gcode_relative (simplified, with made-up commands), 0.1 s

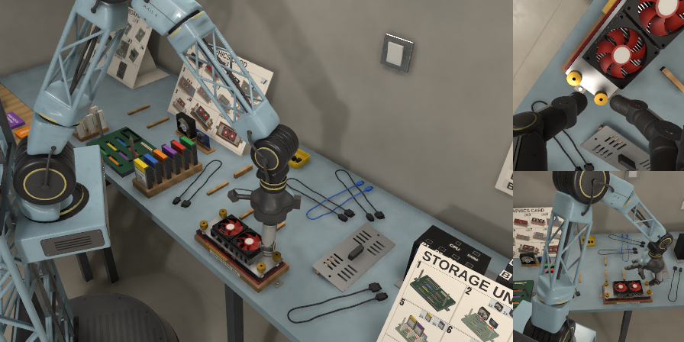R 552 -231 112, -1 1 -100, 42 91 0, 27, tips 0 -26 176, 30 117 163, 0 24 178, -30 122 159. Base. Camera 275 -1038 983, 23 76 -61, 96 -28 0

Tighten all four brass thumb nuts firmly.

G91 G1 X4.9 Y-0.9 Z-10.0 A-0.1 B-0.3 C1.5 S27.9
M100 (index) 0.0 1.5 -0.5
